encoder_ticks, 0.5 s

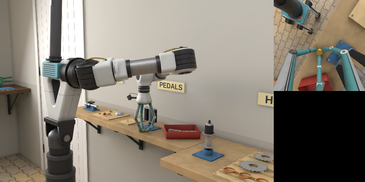R joints 110 51 -115 119 -87 75 -112, 413 -161 13, 0 0 -100, 100 -4 0, 24, tips 0 -18 199, 17 9 199, -16 9 200. Torso joints 311. Camera -689 -1216 469, 70 70 -16, 71 -71 0
3296,2629,741,3400,1058,2896,770,24,0,-18,199,17,9,199,-16,9,200,311

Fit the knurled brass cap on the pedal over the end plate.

3300,2630,743,3402,1062,2899,771,6,0,-10,197,6,3,196,-4,3,196,311
